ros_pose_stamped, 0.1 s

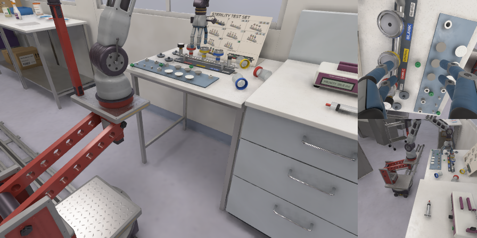R 814 -127 1012, -1 0 -100, -98 -22 1, 95, tips 19 -57 147, 18 55 147, -18 55 147, -18 -55 147. Base. Camera -240 -769 1316, 67 50 -55, 60 -80 0
pose: {position: {x: 0.8138, y: -0.1266, z: 1.0117}, orientation: {x: 0.781, y: -0.625, z: -0.002, w: 0.002}}
gripper: {position: 0.0954}
thumb: {thumb_x: 0.0188, thumb_y: -0.0566, thumb_z: 0.1469}
index: {index_x: 0.0184, index_y: 0.0548, index_z: 0.1469}
middle: {middle_x: -0.0184, middle_y: 0.0552, middle_z: 0.1470}
ring: {ring_x: -0.0184, ring_y: -0.0546, ring_z: 0.1467}
base: {forward: 0.0000, left: 0.0000, turn_left: 0.000}

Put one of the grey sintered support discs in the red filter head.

pose: {position: {x: 0.7690, y: -0.0795, z: 0.9885}, orientation: {x: 0.770, y: -0.638, z: -0.007, w: 0.002}}
gripper: {position: 0.0817}
thumb: {thumb_x: 0.0188, thumb_y: -0.0512, thumb_z: 0.1469}
index: {index_x: 0.0184, index_y: 0.0438, index_z: 0.1454}
middle: {middle_x: -0.0184, middle_y: 0.0442, middle_z: 0.1460}
ring: {ring_x: -0.0184, ring_y: -0.0431, ring_z: 0.1447}
